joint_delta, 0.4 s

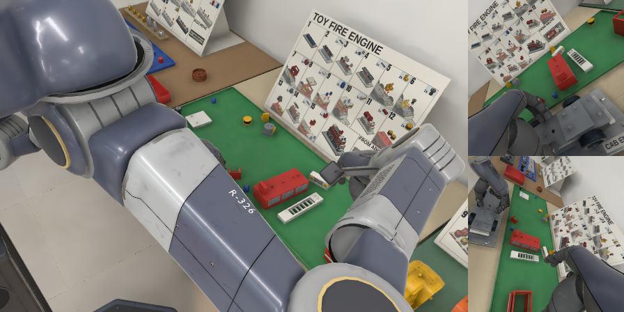R joints 78 81 -102 94 112 -55 -57, 441 -289 191, 0 0 -100, 47 89 0, 96, tips 15 -9 124, 24 101 126, 6 103 125, -10 40 66, -22 39 60. L joints 17 -15 -64 107 -41 -74 48, 320 -12 71, 0 0 -100, -100 -4 0, 36, tips 14 -22 124, 23 -72 125, 6 -75 125, -10 -43 57, -22 -41 52. Torso joints 692. Base. Camera -5 -564 748, 43 59 -68, 81 -58 1

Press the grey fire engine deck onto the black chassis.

R498500500498500499500499i500502500m500501500r500500500l500500500 L499499508486500515505485t503478494i499509498m499512496r500500500l500500500
